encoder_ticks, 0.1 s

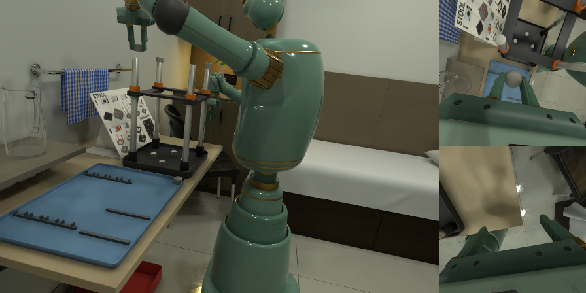R joints 7 45 1 131 160 163 137, 330 -347 899, 0 0 -100, 0 -100 0, 110. L joints 121 40 -84 83 -107 125 -81, 500 189 1232, 1 -26 -97, -100 -4 0, 31. Torso joints 330. Base. Camera 24 1171 1231, 15 -94 -29, -98 -19 11
2124,2557,2059,3538,3863,3901,3612,110,3424,2501,1088,2998,825,3474,1128,31,330,0,0,2048

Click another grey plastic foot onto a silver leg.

2124,2557,2060,3538,3864,3902,3611,110,3408,2445,1098,2947,805,3443,1224,0,330,0,0,2048
